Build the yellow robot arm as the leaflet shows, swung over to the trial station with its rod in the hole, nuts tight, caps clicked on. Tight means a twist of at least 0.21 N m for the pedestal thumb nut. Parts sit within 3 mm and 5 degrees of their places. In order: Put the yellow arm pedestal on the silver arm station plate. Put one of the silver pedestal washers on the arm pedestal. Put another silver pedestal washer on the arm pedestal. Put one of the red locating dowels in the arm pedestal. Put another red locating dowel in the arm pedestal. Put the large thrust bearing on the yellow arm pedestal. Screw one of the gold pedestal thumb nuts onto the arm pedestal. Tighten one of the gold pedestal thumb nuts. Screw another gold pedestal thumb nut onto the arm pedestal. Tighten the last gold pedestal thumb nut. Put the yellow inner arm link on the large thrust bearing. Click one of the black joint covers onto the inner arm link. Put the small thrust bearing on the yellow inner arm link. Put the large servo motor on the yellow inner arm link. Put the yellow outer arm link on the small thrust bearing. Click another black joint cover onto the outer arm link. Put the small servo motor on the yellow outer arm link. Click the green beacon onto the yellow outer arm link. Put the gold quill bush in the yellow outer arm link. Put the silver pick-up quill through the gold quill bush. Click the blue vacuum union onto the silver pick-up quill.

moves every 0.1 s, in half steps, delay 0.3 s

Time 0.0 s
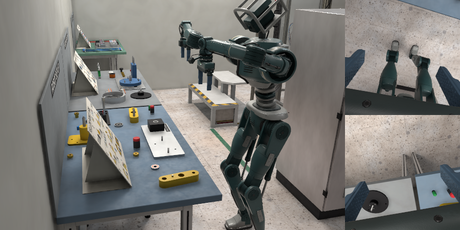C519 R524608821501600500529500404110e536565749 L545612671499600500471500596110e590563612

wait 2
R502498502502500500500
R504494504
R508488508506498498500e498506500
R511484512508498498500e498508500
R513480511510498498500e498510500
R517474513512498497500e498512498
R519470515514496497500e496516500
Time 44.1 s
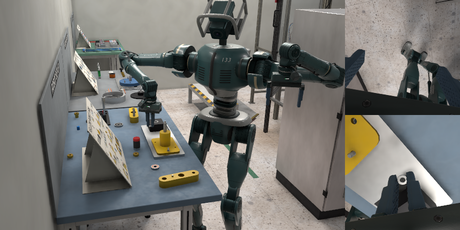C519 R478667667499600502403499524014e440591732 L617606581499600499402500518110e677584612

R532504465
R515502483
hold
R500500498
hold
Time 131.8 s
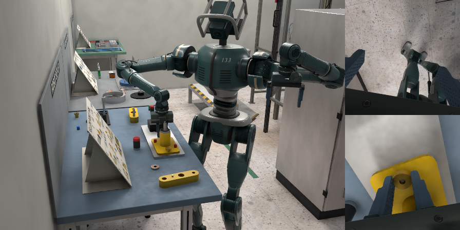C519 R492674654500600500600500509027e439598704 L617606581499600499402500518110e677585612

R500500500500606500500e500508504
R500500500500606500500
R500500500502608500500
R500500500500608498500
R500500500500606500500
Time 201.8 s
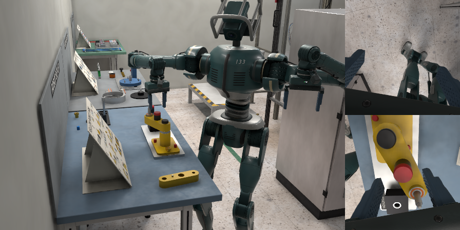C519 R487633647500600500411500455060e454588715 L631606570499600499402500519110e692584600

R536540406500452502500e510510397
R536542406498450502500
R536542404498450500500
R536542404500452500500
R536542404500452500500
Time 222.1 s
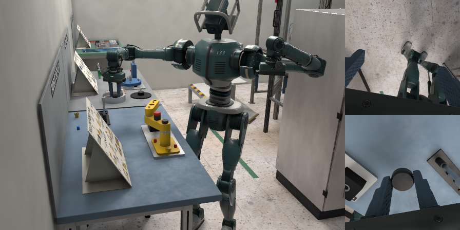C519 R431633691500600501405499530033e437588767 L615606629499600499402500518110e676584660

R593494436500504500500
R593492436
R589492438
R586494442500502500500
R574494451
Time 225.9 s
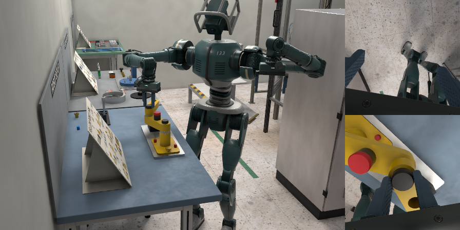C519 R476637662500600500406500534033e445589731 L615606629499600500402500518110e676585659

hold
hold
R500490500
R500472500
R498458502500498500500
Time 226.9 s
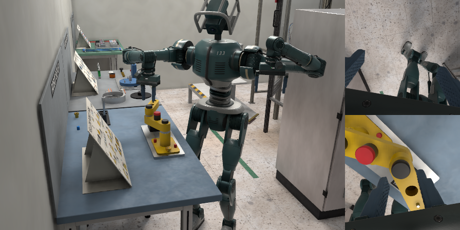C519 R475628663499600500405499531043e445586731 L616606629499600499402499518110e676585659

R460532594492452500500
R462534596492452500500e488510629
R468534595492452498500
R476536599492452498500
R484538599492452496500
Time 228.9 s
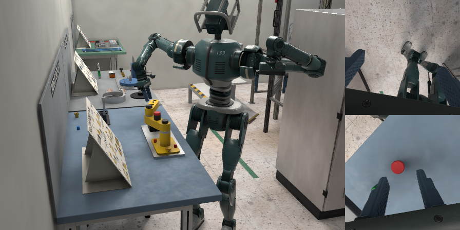C519 R468660760530595492473501404043e475579830 L616606629499600499402499518110e676584659

hold
R504510500
R510532498e488508495
R516548497e479510489
R516552495e473510483
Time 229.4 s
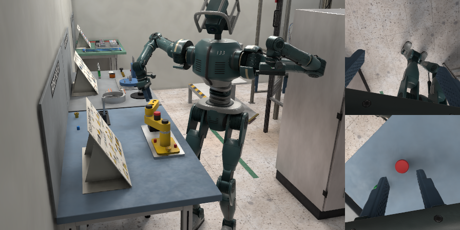C519 R468661761530595492474500403043e476578830 L615606629499600499402499518110e676584659

R514546495
R512536497502500500500
R508522500
hold
hold
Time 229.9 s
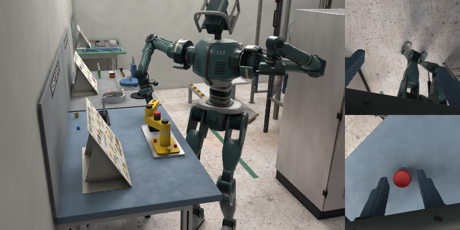C519 R472673760530595493474501403043e471580827 L615606629499600499402500518110e676584659

hold
R500500498500500500460
R500500498500500500460
R500500500500500500462
hold
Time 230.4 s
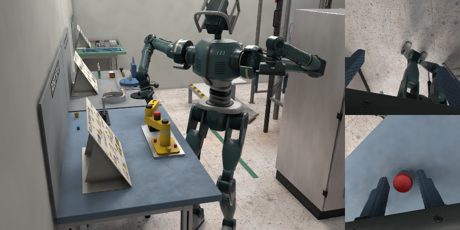C519 R473675760530595493474502403042e469580826 L615606629499600499402499518110e676584659

hold
hold
R500490500
R500472500
R498456496498500500500
R495450488
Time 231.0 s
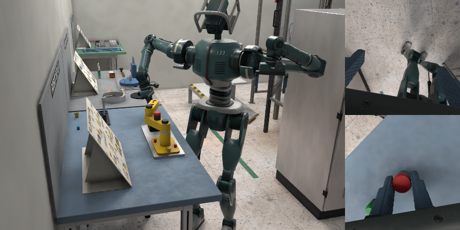C519 R473675760530595493474502403025e469580825 L615606629499600499402500518110e676584659

R489448470e498510498
R480450445500498500500e469524483
R473450425500496500500
R470450413500496500500
R474448407
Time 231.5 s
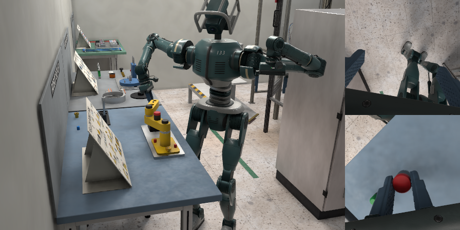C519 R472664757530595493474501403025e472580828 L616606629499600499402499518110e676584659

R480446405500498500500
R486446407500496500500
R490446404498496500500
R498446406
R506446406500498500500
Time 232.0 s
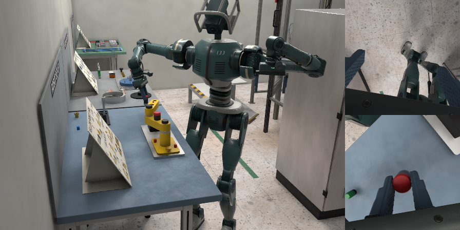C519 R465650734530595494477501403025e454586812 L615606629499600499402500518110e676584659

R510446405500496500500
R516446405e467496395
R522450407498496500500e477488397 Le502498502
R530456407e485486395
R538466408500496500500e493490396
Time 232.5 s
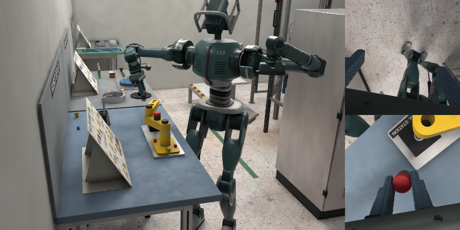C519 R465635709530595495480501402025e441590786 L615606629499600499402500518110e676584659

R544478410e501488396
R541490424498498500500
R532496443498498500500
R519498467
R507500488
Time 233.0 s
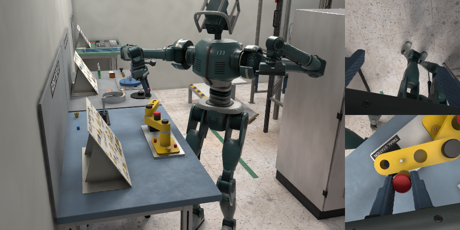C519 R474625684531595496483502401025e437587758 L615606629499600499402500518110e676585659

hold
R500500500
hold
R500508500
R498520502
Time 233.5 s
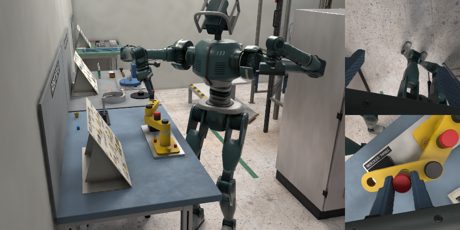C519 R479624675530595496484501401025e439586749 L615606629499600499402499518110e676585659

R498528502
R498528500
R500522500
R500518500
R500514500
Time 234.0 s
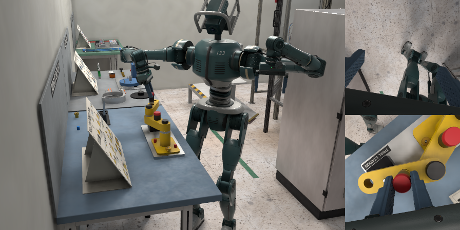C519 R479629676531595496484501401025e439588749 L615606629499600499402500518110e676585659

R500514500
R500514500
R500512500
R500508500
R500504500
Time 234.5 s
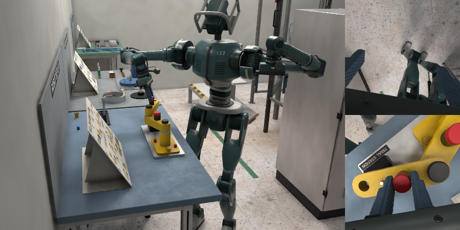C519 R479634676531595496484501401025e438590750 L615606629499600499402499518110e676585659

hold
hold
R500502500500500500510
hold
hold
hold
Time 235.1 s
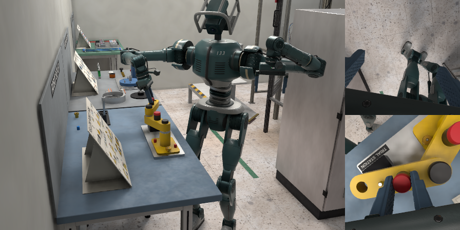C519 R479635676531595496484501401025e438590750 L615606629499600499402499518110e676585659

R500488500
R500470500
R500456498
R502450500
R500452508500498500500
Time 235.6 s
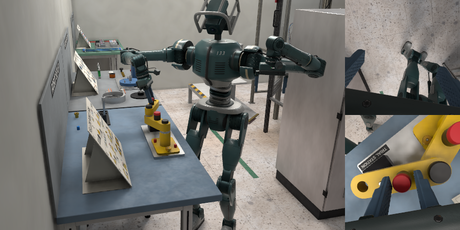C519 R479633676531595496484501401035e438590750 L615606629499600499402500518110e676585659

R497458520500496500500
R494480542500492500500
R491512568500486500500
R488536589500482500500
R486544597502482500500e498510594
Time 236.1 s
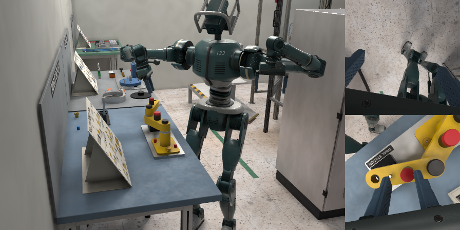C519 R478622678531595496486500401035e438586750 L616606629499600499402499518110e676585659

R486546599502482500500
R488548599500480500500
R488548599500480500500
R486546599502480500500
R486546599502480500500
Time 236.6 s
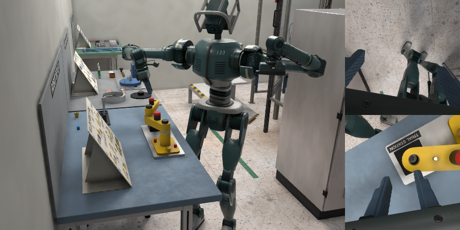C519 R475631703531595501502500400035e438588772 L615606629499600500402499518110e676584659

R486546599502482500500
R486546599502482500500
R486546599500480500500
R486546599500480500500e558484580
R486546597500480500500e559484569
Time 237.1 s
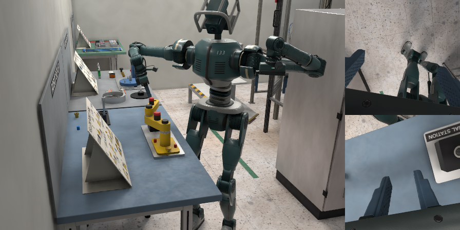C519 R471644729530595507520501402035e446589799 L615606629499600500402499518110e676584659

R486546597500480500500
R486546599502482500500
R486544597502482500500
R486542593500482500500
R489536577500484502500
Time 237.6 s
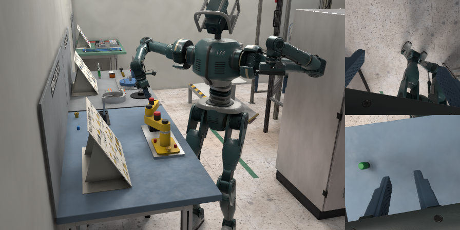C519 R467657756529595512538500407035e461584820 L615606629499600499402499518110e676584660

R492526556500488502500e531492517
R495516532
R497506514502498500500
hold
hold
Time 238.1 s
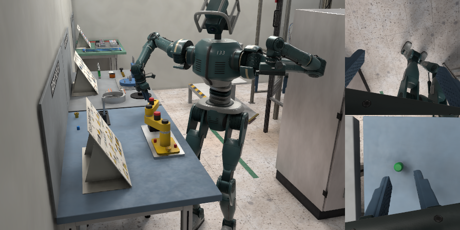C519 R464666776527595515550500413035e474577829 L616606629499600499402499518110e676584660

hold
R508520504
R514540507
R514548507
R512546507498500500500
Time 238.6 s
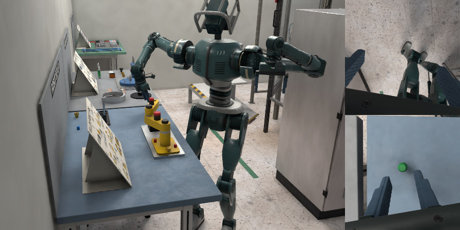C519 R464667777527595516550501413035e474577829 L615606629499600499402499518110e676585659

R512540505
R508528506
R504514502
R502504500
hold
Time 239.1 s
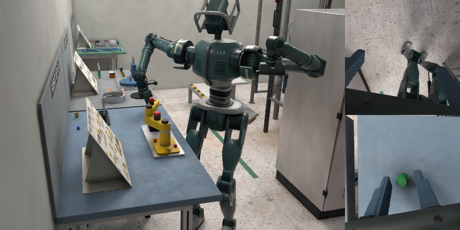C519 R468679779528595516550500413035e470578826 L615606629499600499402499518110e676585659

R500500500
R500500500500500500465
hold
hold
hold
hold
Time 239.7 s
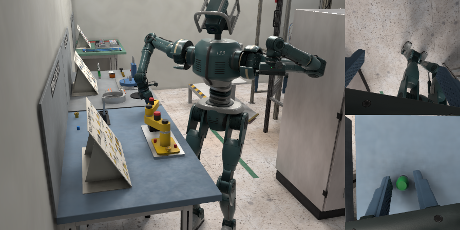C519 R468680779528595516550500413029e469578826 L615606629499600499402500518110e676585659

hold
R500496500
R498482500e514502509
R498464498
R498452492500498500500
R497450482502496500500
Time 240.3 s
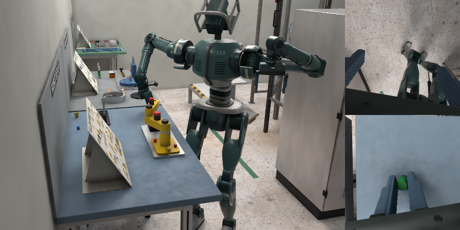C519 R468680779528595516550500413016e470578826 L615606629499600499402500518110e676585659

R488454456502492500500
R479456433500486500500
R476456415500482500500e438534457
R476456407500482500500e432538449
R482454405500480500500
